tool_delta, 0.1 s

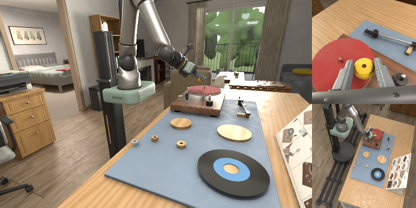R 223 169 850, 79 58 20, 24 0 -97, 36. Base. Camera 343, -1 33 94, 100 4 0

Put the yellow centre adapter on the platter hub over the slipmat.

R516464525513500492465
